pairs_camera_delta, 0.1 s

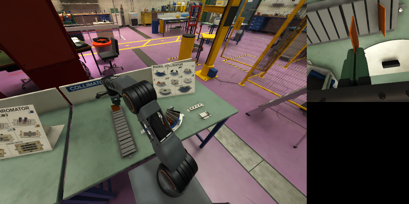R -260 11 741, 0 70 71, -42 -65 64, 1. Base. Camera 674, 0 -71 -71

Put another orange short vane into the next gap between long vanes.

position x=+38 y=-14 z=-25 rotation rx=+0.0 ry=+4.3 rz=+4.2 grip=-1 | base forward=+0 left=+0 turn_left=+0.0
